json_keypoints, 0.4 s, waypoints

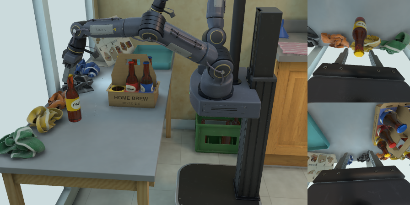R 415 -191 306, 37 -1 -93, 2 100 0, 65. L 712 244 216, 38 -1 -93, 3 100 0, 64. Base. Camera 177 1523 719, 11 -90 -43, -99 -12 -1
{"right": {"points": [369.9, -190.5, 417.1, 413.8, -233.7, 305.7, 415.9, -148.8, 306.0]}, "left": {"points": [666.6, 244.8, 327.6, 712.9, 285.8, 216.5, 710.6, 201.7, 216.3]}, "base": [0.0, 0.0, 0.000]}

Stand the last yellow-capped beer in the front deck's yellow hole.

{"right": {"points": [370.0, -190.7, 417.2, 413.9, -233.8, 305.8, 416.0, -148.9, 306.1]}, "left": {"points": [666.5, 244.1, 317.4, 712.6, 285.1, 206.3, 710.3, 201.0, 206.1]}}
